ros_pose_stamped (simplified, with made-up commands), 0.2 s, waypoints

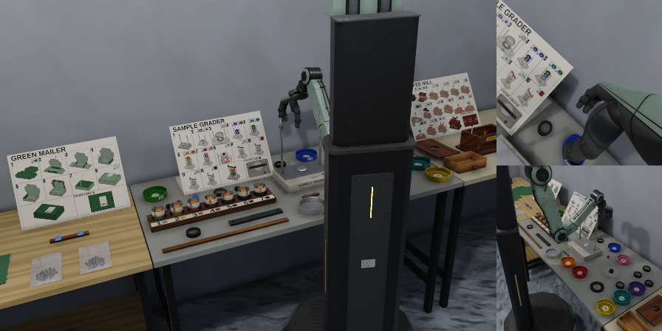R 558 154 225, 2 2 -100, 88 47 3, 80, tips 19 6 149, 31 106 150, 8 106 150, -13 48 80. Base. Camera -1434 398 957, 91 -2 -42, -5 -100 -6
pose: {position: {x: 0.5577, y: 0.1540, z: 0.2254}, orientation: {x: 0.513, y: 0.858, z: 0.015, w: 0.004}}
gripper: {position: 0.0804}
thumb: {thumb_x: 0.0194, thumb_y: 0.0065, thumb_z: 0.1485}
index: {index_x: 0.0310, index_y: 0.1061, index_z: 0.1502}
middle: {middle_x: 0.0083, middle_y: 0.1058, middle_z: 0.1498}
ring: {ring_x: -0.0133, ring_y: 0.0481, ring_z: 0.0799}
base: {forward: 0.0000, left: 0.0000, turn_left: 0.000}

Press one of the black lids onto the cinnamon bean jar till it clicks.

pose: {position: {x: 0.5756, y: 0.1672, z: 0.1773}, orientation: {x: 0.544, y: 0.839, z: 0.007, w: 0.006}}
thumb: {thumb_x: 0.0196, thumb_y: 0.0066, thumb_z: 0.1485}
index: {index_x: 0.0306, index_y: 0.1063, index_z: 0.1502}
middle: {middle_x: 0.0082, middle_y: 0.1057, middle_z: 0.1498}
ring: {ring_x: -0.0133, ring_y: 0.0485, ring_z: 0.0797}
